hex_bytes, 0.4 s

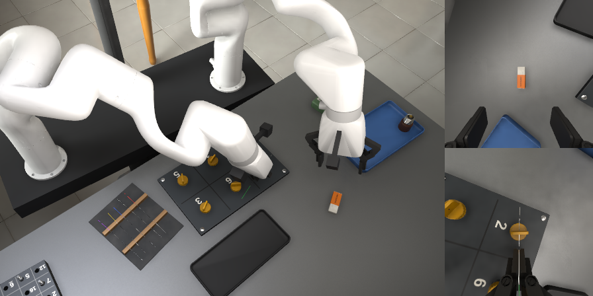R 100 942 548, 29 94 17, 83 -16 -53, 1. L 299 863 531, 15 94 -29, -90 26 36, 89. Camera 991, 1 83 55, 100 -1 0

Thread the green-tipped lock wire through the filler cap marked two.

88380682E800800800FFF7FF800800800800800000
